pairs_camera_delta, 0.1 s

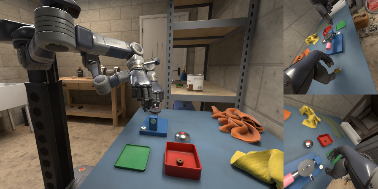R 12 40 536, 1 98 21, 28 20 -94, 27, tips 15 26 124, 24 68 125, 6 68 125, -10 40 66, -21 39 60. L 68 64 766, 3 99 16, -26 -14 95, 23, tips 15 -28 124, 23 -66 125, 7 -66 125, -10 -40 66, -21 -39 60. Base. Camera 279, -1 -98 -21

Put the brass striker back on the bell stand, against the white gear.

R: position x=-4 y=+19 z=+1 rotation rx=-0.1 ry=+7.3 rz=+1.5 grip=-1 thumb thumb_x=+0 thumb_y=+1 thumb_z=+0 index index_x=+0 index_y=+0 index_z=+0 middle middle_x=+0 middle_y=-1 middle_z=+0 ring ring_x=+0 ring_y=+0 ring_z=+0 little little_x=+0 little_y=+0 little_z=-1 | L: position x=+0 y=+0 z=+0 grip=+1 thumb thumb_x=+0 thumb_y=+0 thumb_z=+0 index index_x=+0 index_y=+0 index_z=+0 middle middle_x=+0 middle_y=-1 middle_z=+0 ring ring_x=+0 ring_y=+0 ring_z=-1 little little_x=+0 little_y=+0 little_z=+0 | base forward=+0 left=+0 turn_left=+0.0
